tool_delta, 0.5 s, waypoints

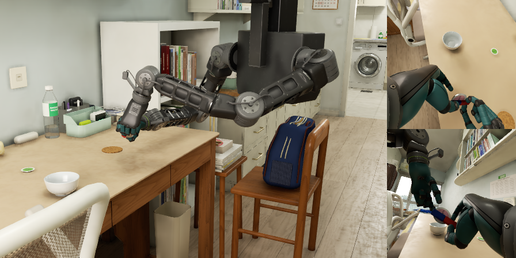R -258 450 1610, -25 53 -81, -62 -73 -29, 4, tips 17 31 107, 18 57 110, 7 45 63, -10 43 56. L -233 407 1565, -17 70 69, 33 -62 71, 17, tips 15 -24 124, 15 -69 125, 6 -44 74, -10 -41 66. Base. Camera 579, 0 25 97, 100 -1 0

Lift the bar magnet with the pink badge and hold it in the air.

R500500500500500500496t500504497i502489494m500500500r500499500 L507496526499497499499t500500500i500500500m500500501r500500500 B500500500
